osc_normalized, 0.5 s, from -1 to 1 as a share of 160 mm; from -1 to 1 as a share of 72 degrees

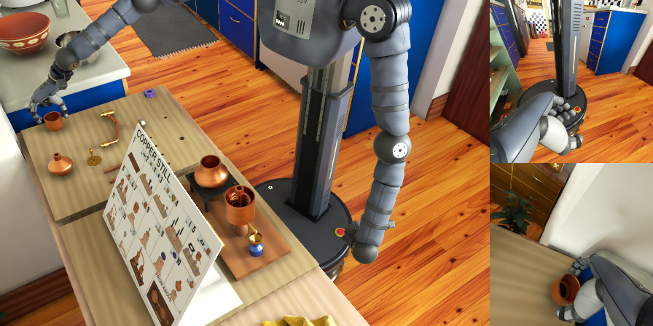R 599 -615 861, -1 1 -100, 83 -56 -1, 69, tips 15 5 125, 23 89 125, 6 89 125, -10 40 66, -21 40 59. L 113 366 584, -58 21 -79, 33 94 1, 37, tips 15 -21 124, 21 -72 126, 4 -73 125, -13 -73 121, -28 -75 109. Base. Camera 1017 637 1758, -53 -48 -70, -67 74 0

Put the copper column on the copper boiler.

[0.000, 0.002, -0.026, -0.002, -0.002, 0.001, -0.41, 0.000, 0.010, 0.000, 0.000, -0.016, 0.000, 0.000, -0.011, 0.000, 0.000, 0.007, 0.000, 0.000, 0.000, 0.000, 0.000, 0.000, 0.000, 0.000, 0.000, 0.000, 0.22, 0.000, 0.000, 0.000, 0.000, 0.000, 0.000, 0.000, 0.000, 0.000, 0.000, 0.000, 0.000, 0.000, 0.000, 0.000, 0.000, 0.000, 0.000]
